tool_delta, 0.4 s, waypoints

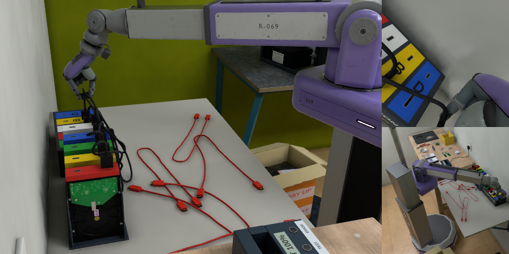R -311 485 1233, 16 96 24, -94 22 -25, 2, tips 15 32 122, 16 64 122, 7 33 70, -8 29 65, -17 31 57. Base. Camera 604, 1 43 90, 100 -2 0

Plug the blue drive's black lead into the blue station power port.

R519501489485528496498t507540478i508459480m500500500r500500499l501500501 B500500500
